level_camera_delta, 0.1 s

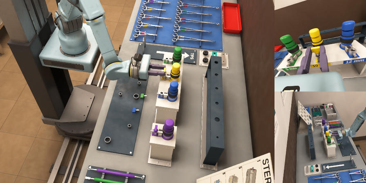R 95 760 716, 98 -7 -19, -19 -1 -98, 23. Base. Camera 917, 0 77 63, 100 0 0

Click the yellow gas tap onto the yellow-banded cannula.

R500506500500500500478 B500500500
